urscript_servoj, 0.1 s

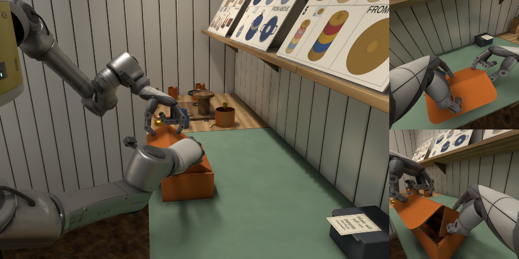R joints 31 51 -64 102 -19 2 109, 572 -61 912, 1 73 -68, 83 37 41, 26, tips 14 21 134, 16 80 135, 7 47 80, -11 44 71. L joints 27 29 -49 132 12 -89 79, 527 42 957, 4 -37 -93, -100 -5 -2, 38, tips 13 -13 128, 16 -88 129, 7 -47 80, -11 -43 71. Torso joints 780. Base. Camera 532 -886 1304, 8 94 -35, 100 -9 -1
servoj([0.5333, 0.8931, -1.1147, 1.7726, -0.3273, 0.0382, 1.8995]) # right
rq_move(190) # right
set_thumb([0.014, 0.021, 0.134]) # right
set_index([0.016, 0.080, 0.135]) # right
set_middle([0.007, 0.047, 0.080]) # right
set_ring([-0.011, 0.044, 0.071]) # right
servoj([0.4647, 0.5083, -0.8470, 2.3026, 0.2051, -1.5536, 1.3731]) # left
rq_move(161) # left
set_thumb([0.013, -0.013, 0.128]) # left
set_index([0.016, -0.088, 0.129]) # left
set_middle([0.007, -0.047, 0.080]) # left
set_ring([-0.011, -0.043, 0.071]) # left
set_torso([0.780])
set_base([0.000, 0.000, 0.0000])

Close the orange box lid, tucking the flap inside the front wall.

servoj([0.5321, 0.8923, -1.1144, 1.7727, -0.3275, 0.0370, 1.8994]) # right
rq_move(194) # right
set_thumb([0.014, 0.022, 0.134]) # right
set_index([0.017, 0.076, 0.135]) # right
set_middle([0.007, 0.047, 0.079]) # right
servoj([0.4684, 0.4849, -0.8662, 2.2799, 0.1829, -1.5503, 1.3775]) # left
rq_move(162) # left
set_thumb([0.013, -0.012, 0.127]) # left
set_index([0.017, -0.088, 0.129]) # left
set_ring([-0.011, -0.043, 0.072]) # left
set_base([0.000, 0.000, -0.0003])
